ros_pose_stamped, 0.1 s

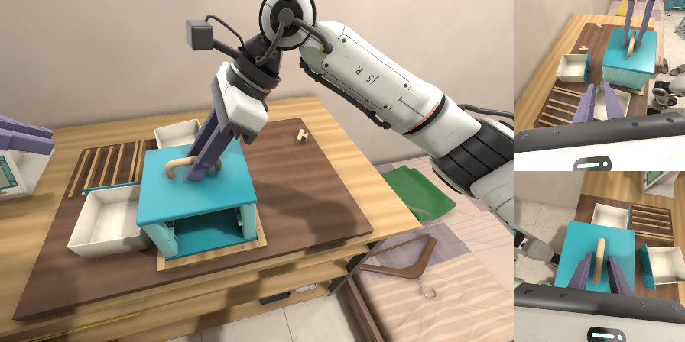R 423 105 203, -13 57 -81, 97 23 0, 34. L 418 326 266, 41 -58 -70, -82 -57 0, 20. Base. Camera 149 -1 486, 67 -1 -74, -1 -100 0
right_pose: {position: {x: 0.4226, y: 0.1047, z: 0.2031}, orientation: {x: -0.592, y: -0.746, z: -0.191, w: 0.238}}
right_gripper: {position: 0.0339}
left_pose: {position: {x: 0.4183, y: 0.3260, z: 0.2656}, orientation: {x: 0.819, y: -0.426, z: 0.342, w: 0.177}}
left_gripper: {position: 0.0196}
base: {forward: 0.0000, left: 0.0000, turn_left: 0.000}

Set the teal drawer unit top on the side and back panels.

right_pose: {position: {x: 0.4187, y: 0.1242, z: 0.2074}, orientation: {x: -0.595, y: -0.752, z: -0.180, w: 0.219}}
left_pose: {position: {x: 0.4180, y: 0.3264, z: 0.2658}, orientation: {x: 0.819, y: -0.426, z: 0.342, w: 0.177}}
base: {forward: -0.0001, left: 0.0000, turn_left: 0.000}
